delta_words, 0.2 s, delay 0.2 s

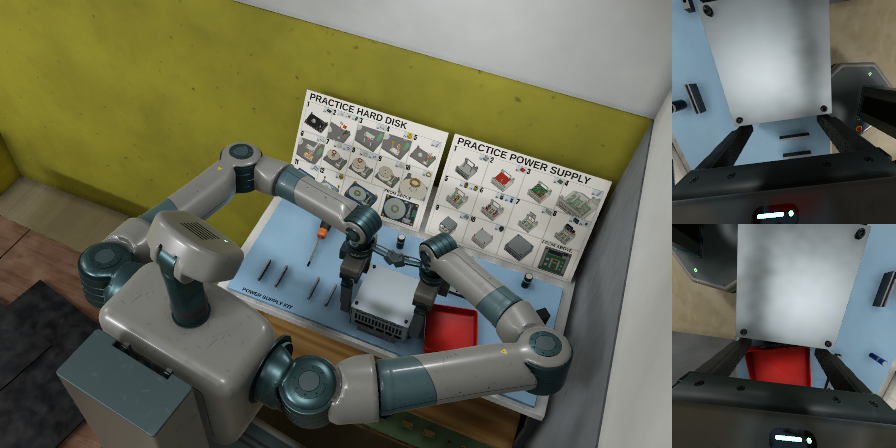R 271 1428 869, 0 100 0, 39 0 92, 118. L 102 1427 940, 0 100 0, -39 0 -92, 119. Base. Camera 1496, 3 78 63, 100 -4 0

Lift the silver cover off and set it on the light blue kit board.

R left 8 down 4 away 3 tipaway 0 L right 8 down 5 near 3 tipaway 0 B500500500
